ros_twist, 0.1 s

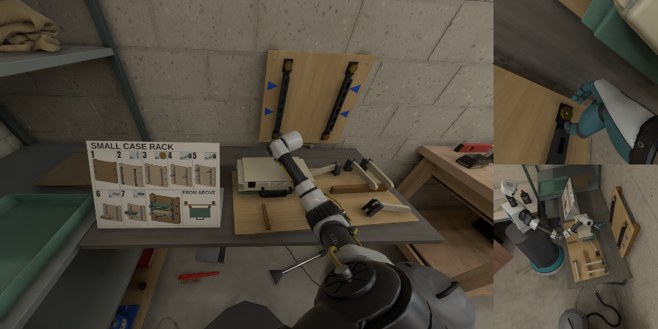R 600 -652 120, 82 -57 1, 10 14 -98, 46, tips 15 16 124, 24 76 125, 6 78 125, -10 40 66, -22 39 59. Base. Head -37 36. Camera 99 -58 557, 61 -48 -63, -59 -80 4

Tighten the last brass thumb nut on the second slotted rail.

twist: {linear: {x: -0.004, y: -0.001, z: 0.002}, angular: {x: 0.00, y: 0.00, z: 0.00}}
gripper: {position: 0.041}
thumb: {thumb_x: 0.000, thumb_y: 0.000, thumb_z: 0.000}
index: {index_x: 0.000, index_y: 0.000, index_z: 0.000}
middle: {middle_x: 0.000, middle_y: 0.000, middle_z: 0.000}
ring: {ring_x: 0.000, ring_y: 0.000, ring_z: 0.000}
little: {little_x: 0.000, little_y: 0.000, little_z: 0.000}
cmd_vel: {linear: {x: 0.000, y: 0.000}, angular: {z: 0.00}}
head: {pan: 0.00, tilt: 0.00}
